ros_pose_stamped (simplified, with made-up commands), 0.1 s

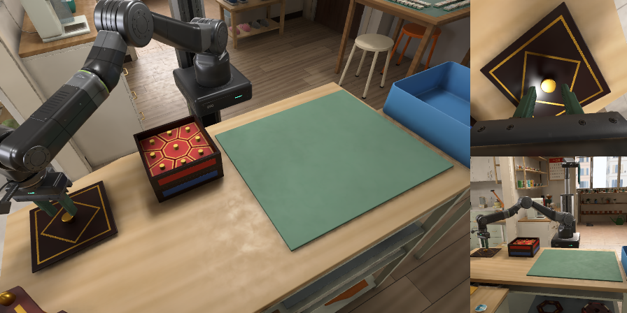R 493 -606 60, 0 0 -100, -45 -89 0, 42. Base. Camera 1037 -361 616, -64 28 -72, 45 89 -6
pose: {position: {x: 0.4928, y: -0.6056, z: 0.0597}, orientation: {x: 0.973, y: -0.231, z: 0.001, w: 0.000}}
gripper: {position: 0.0418}
base: {forward: 0.0000, left: 0.0000, turn_left: 0.000}

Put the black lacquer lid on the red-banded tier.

pose: {position: {x: 0.4929, y: -0.6058, z: 0.0462}, orientation: {x: 0.973, y: -0.231, z: 0.000, w: 0.000}}
base: {forward: 0.0000, left: 0.0002, turn_left: 0.000}
